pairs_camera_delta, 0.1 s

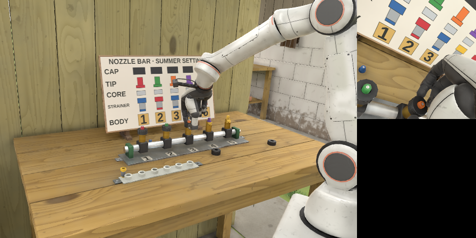R 42 33 1224, -4 95 31, -24 -31 92, 21, tips 23 37 154, 24 97 156, 9 61 106, -14 57 94, -30 55 84. Base. Camera 467, 5 -96 -29

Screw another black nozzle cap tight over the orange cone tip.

position x=+0 y=-2 z=+2 rotation rx=+0.6 ry=-11.3 rz=-2.3 grip=+1 thumb thumb_x=+0 thumb_y=+0 thumb_z=+0 index index_x=+0 index_y=-1 index_z=+0 middle middle_x=+0 middle_y=+0 middle_z=+0 ring ring_x=+0 ring_y=+0 ring_z=+0 little little_x=+0 little_y=+0 little_z=+0 | base forward=+0 left=+0 turn_left=+0.0
